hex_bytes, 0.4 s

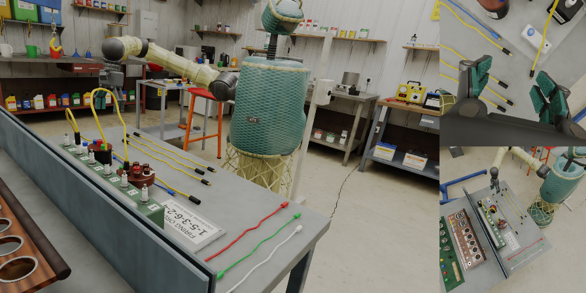R -422 289 1126, -4 99 -14, -93 1 36, 80. Base. Camera 467, 4 34 94, 99 -11 0

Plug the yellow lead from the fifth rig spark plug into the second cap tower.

661A049A480869776E267800800800
